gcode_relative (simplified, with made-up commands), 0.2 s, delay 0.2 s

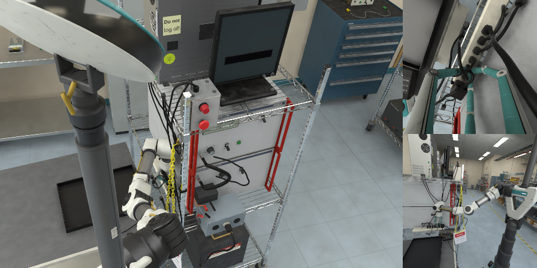R 526 -655 88, 9 -14 -99, -44 -89 8, 6, tips 0 -13 198, 8 5 198, -3 4 197. Base. Camera -455 211 1608, 50 -55 -67, -70 -71 6

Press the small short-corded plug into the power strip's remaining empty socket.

G91 G1 X0.1 Y0.1 Z4.0 A0.0 B0.0 C0.0 S3.7
